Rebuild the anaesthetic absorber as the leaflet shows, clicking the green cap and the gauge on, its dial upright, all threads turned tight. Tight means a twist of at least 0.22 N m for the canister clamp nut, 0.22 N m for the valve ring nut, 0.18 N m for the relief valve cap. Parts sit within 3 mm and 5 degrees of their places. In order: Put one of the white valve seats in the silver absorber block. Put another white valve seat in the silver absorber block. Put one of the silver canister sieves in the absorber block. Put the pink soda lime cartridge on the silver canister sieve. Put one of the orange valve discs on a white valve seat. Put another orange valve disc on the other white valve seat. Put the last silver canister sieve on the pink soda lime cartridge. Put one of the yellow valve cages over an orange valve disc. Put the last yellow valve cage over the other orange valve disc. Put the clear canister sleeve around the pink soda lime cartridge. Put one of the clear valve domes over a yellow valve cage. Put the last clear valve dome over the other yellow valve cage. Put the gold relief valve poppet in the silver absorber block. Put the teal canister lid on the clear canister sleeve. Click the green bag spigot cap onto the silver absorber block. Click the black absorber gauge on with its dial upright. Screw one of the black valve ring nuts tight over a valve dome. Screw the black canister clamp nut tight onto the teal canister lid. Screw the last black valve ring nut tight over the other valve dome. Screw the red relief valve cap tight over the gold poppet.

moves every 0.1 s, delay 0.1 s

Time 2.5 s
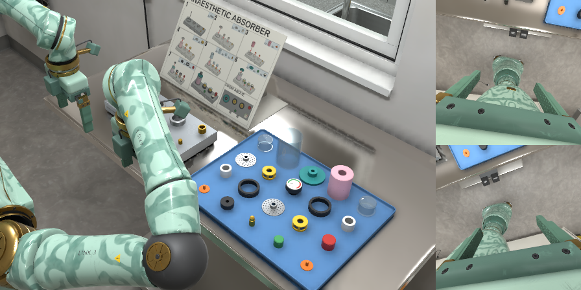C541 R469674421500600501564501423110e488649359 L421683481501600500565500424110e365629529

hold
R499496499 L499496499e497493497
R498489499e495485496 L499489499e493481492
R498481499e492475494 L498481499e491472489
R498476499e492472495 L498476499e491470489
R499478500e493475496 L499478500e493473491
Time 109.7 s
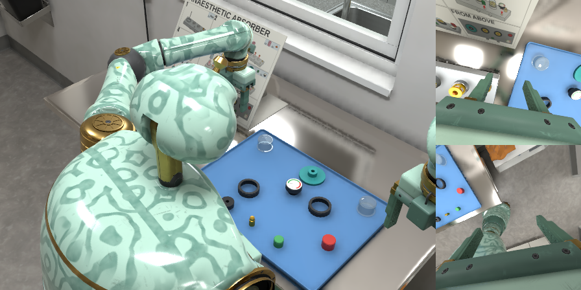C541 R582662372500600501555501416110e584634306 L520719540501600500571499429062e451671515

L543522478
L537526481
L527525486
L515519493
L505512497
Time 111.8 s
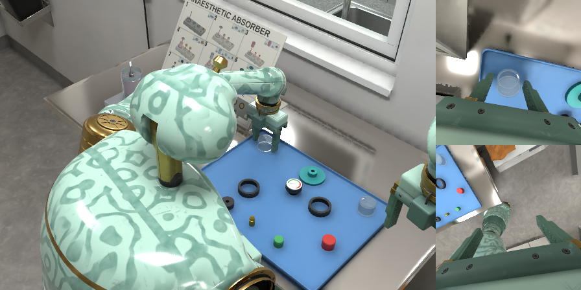C541 R582662372500600501555501416110e584634306 L538745530502600500571499429042e467683511

hold
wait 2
L496490502
L490480505
L477474509
L465473514
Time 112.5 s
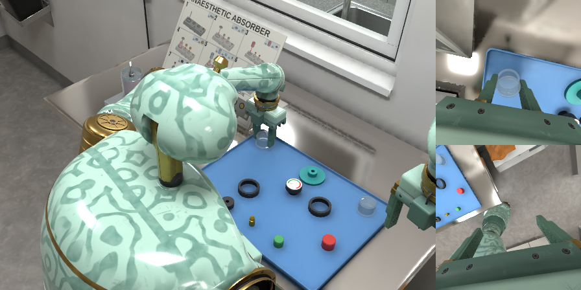C541 R582662372500600501555501416110e584634306 L535739532502600500571499429042e461680513

L458476517
L456481519
L455484519
L454486519
L453487519
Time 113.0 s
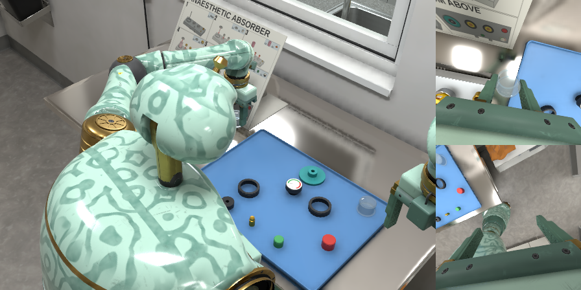C541 R582662372500600501555501416110e584634306 L512728542502600500570499429042e441674515

L453488520
L454488519
L453488519
L453488520
L454490520
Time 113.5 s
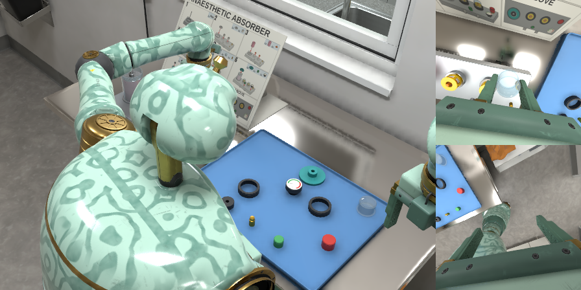C541 R582662372500600501555501416110e584634306 L486722553502600500570499429042e423669511

L454492520
L454495519
L457502518
L464509515
L478513509
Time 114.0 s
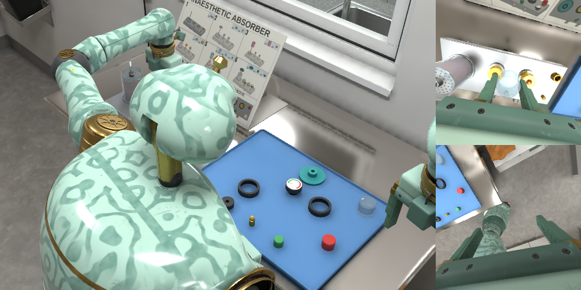C541 R582662372500600501555501416110e584634306 L461720564502600500570498429042e414667507

L492513503
L499508500
hold
hold
hold
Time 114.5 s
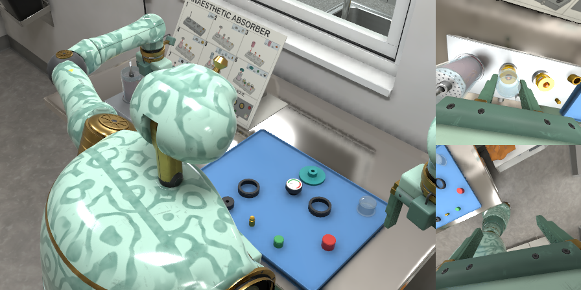C541 R582662372500600501555501416110e584634306 L458725565502600500571499429042e413667507

L500501500
L500502500
L500504500
L500505499
L500505499
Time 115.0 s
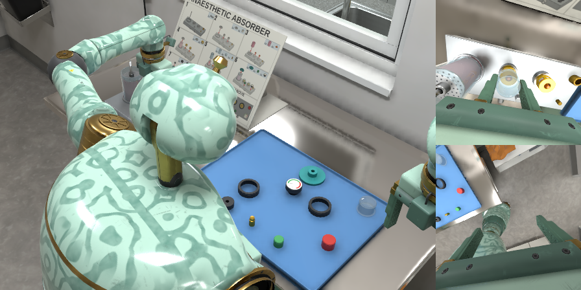C541 R582662372500600501555501416110e584634306 L458727565502600500571499429042e413667507

L499505500
L500505500
L500505500
L500505500
L500505499
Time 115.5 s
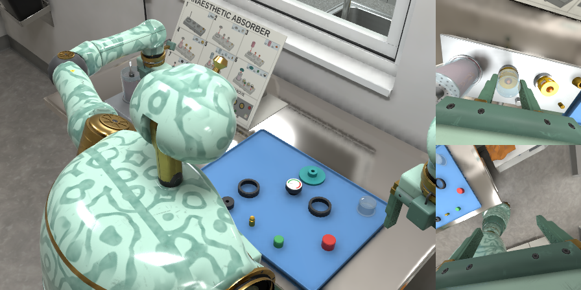C541 R582662372500600501555501416110e584634306 L458730565502600500571499429042e414668507

L500505499
L499505500
L499505500
hold
hold
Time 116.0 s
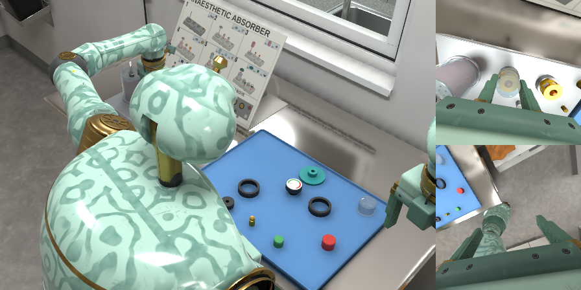C541 R582662372500600501555501416110e584634306 L458732565502600500571499429042e414668507

L500501500500500500515
hold
hold
L500499500
L500496499
L500486499
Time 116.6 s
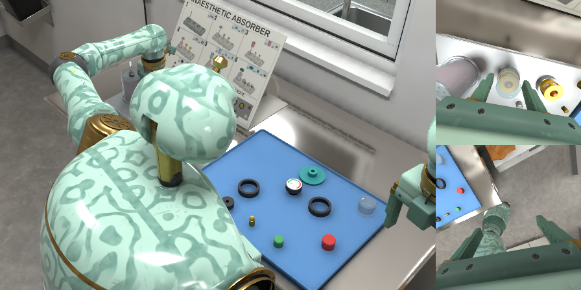C541 R582662372500600501555501416110e584634306 L458732565502600500571499429057e414668507

L501474499
L503462497
L510457493500500500504
L525470483501500499500
L539486474
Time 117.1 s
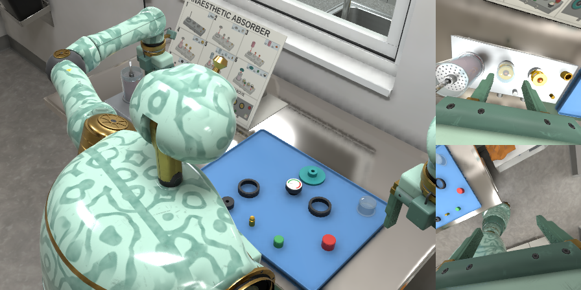C541 R582662372500600501555501416110e584634306 L461715563502600501571499429061e413666507

L545496470501500499500
L546501469501500498500
L545503469501500498500
L545504469501500498500e518502508
L545505469501500498500
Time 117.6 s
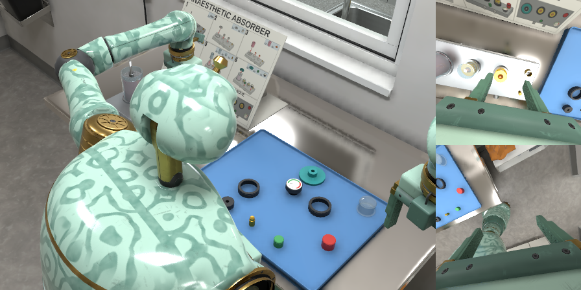C541 R582662372500600501555501416110e584634306 L485714546505600504571499429061e420667510

L546505469501500498500
L545505469501500498500
L544505469501500498500
L544505469502500498500
L545505469502500498500
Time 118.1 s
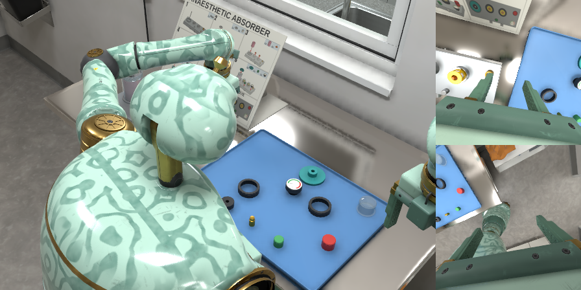C541 R582662372500600501555501416110e584634306 L510717529507600507571499430061e437671514

L545505470501501498500
L544505470501501498500
L544504469501500498500
L544504469502500497500
L545505470
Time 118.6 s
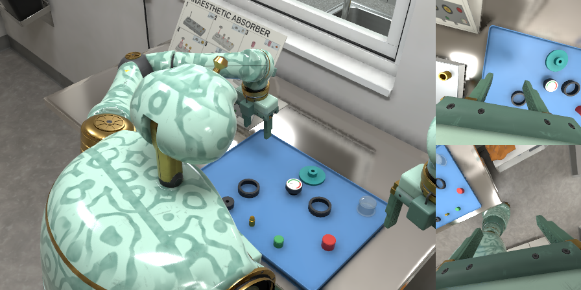C541 R582662372500600501555501416110e584634306 L535720512510599509571499429061e460674514

L544505470501500498500
L544504470502500498500
L544504470502500498500
L545504469502500497500
L545505469
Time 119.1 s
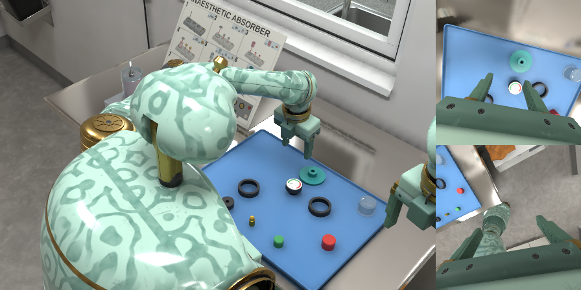C541 R582662372500600501555501416110e584634306 L560722496513598512571500430061e485675506

L544505470501500498500
L544506470502500497500
L544507470502501497500
L543508471502501498500
L541511472502500498500
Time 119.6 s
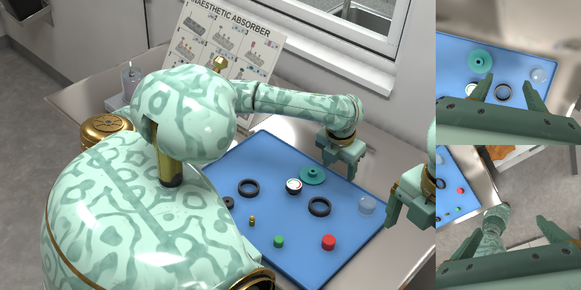C541 R582662372500600501555501416110e584634306 L585726479516598515571499429061e508677488

L535513476
L523513484501500498500
L512511493
L504506499
hold
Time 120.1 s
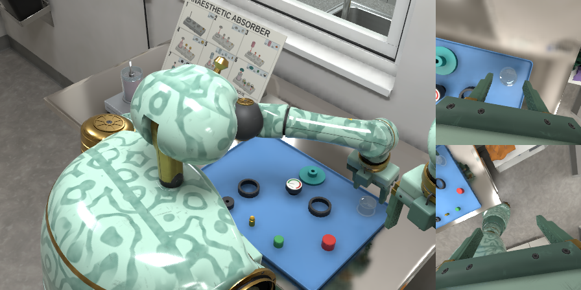C541 R582662372500600501555501416110e584634306 L598732469517597517571500430061e517679474

hold
L500508500
L500517500
L500521500
L500521501
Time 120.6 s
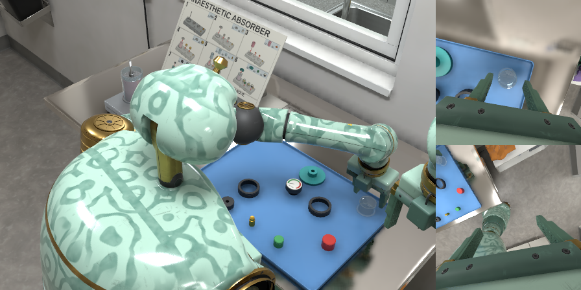C541 R582662372500600501555501416110e584634306 L598737469517597517571499430061e517682473

L499517500
L499510500
L500504499
hold
hold
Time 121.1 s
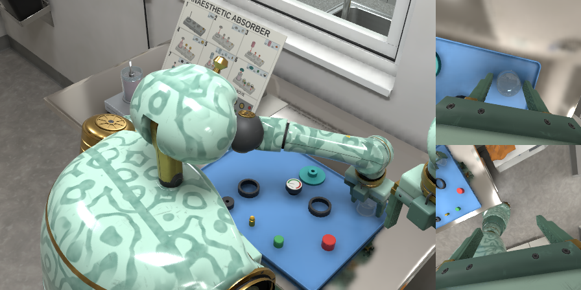C541 R582662372500600501555501416110e584634306 L598744469518597517571499430061e517684471

L499499501500500499469
hold
hold
hold
L500500499
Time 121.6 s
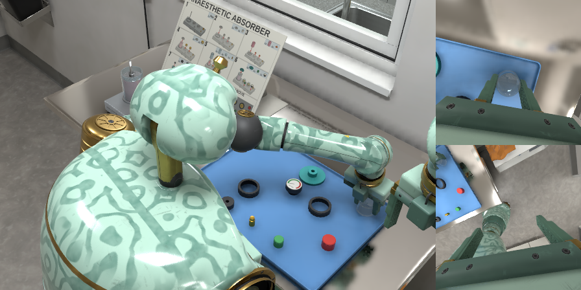C541 R582662372500600501555501416110e584634306 L598744470518597517571499430042e517685472

hold
hold
L495489503
L488479507
L475476517
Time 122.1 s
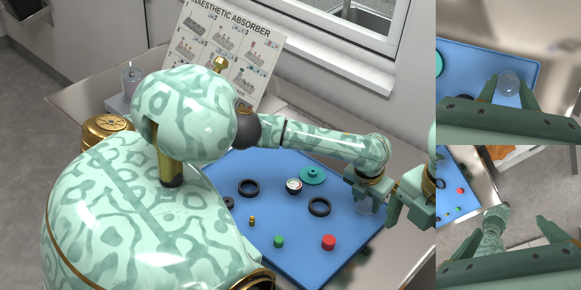C541 R582662372500600501555501416110e584634306 L596739471519597517571499430042e514683477

L463478524
L456482528
L454486529
L453489530
L453492530
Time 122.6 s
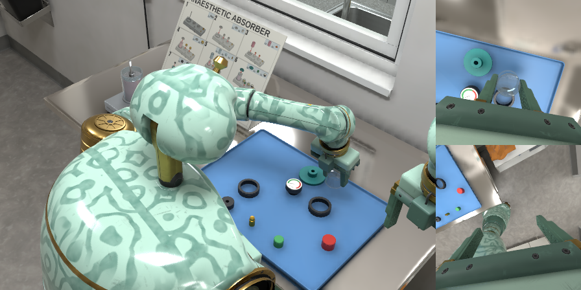C541 R582662372499600501555501416110e584634306 L574730486520597517571498429042e494681500

L453493530
L453493530
L453494529
L452494529
L452493530
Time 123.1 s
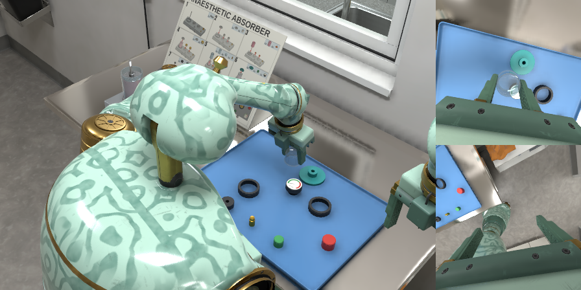C541 R582662372499600501555501416110e584634306 L548727502519597517571498429042e468678512

L453493530
L453494530
L453494530
L452493530
L452494530
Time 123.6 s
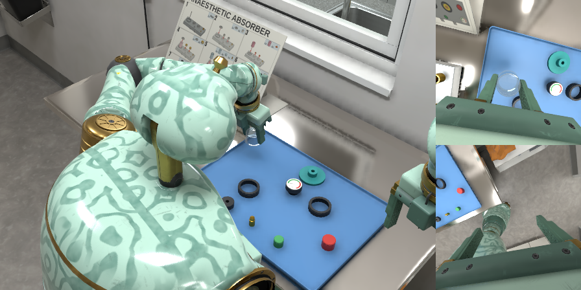C541 R582662372499600501555501416110e584634306 L523724518519597517571498429042e439674515

L453494529
L454493529
L454493529
L454494529
L454495529
